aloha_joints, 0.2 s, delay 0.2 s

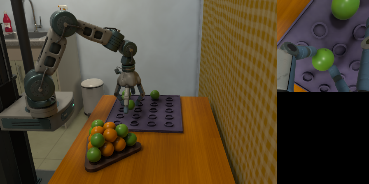R joints 61 -89 21 103 0 56 30, 481 40 67, 0 0 -100, 100 -2 0, 43, tips 0 -31 157, 113 0 147, 0 31 158, -114 0 146. Torso joints 464. Base. Camera 650 -1096 580, -10 92 -37, 99 10 -3
[1.058, -1.556, 0.366, 1.793, 0.002, 0.981, 0.520, 0.27, 0.000, -0.031, 0.157, 0.113, 0.000, 0.147, 0.000, 0.031, 0.158, -0.114, 0.000, 0.146, 0.464, 0.000, 0.000, 0.000]

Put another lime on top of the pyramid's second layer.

[1.146, -1.477, 0.236, 1.805, 0.002, 1.101, 0.355, 0.17, 0.000, -0.025, 0.155, 0.105, 0.000, 0.153, 0.000, 0.020, 0.154, -0.103, 0.000, 0.153, 0.464, 0.000, 0.000, 0.000]
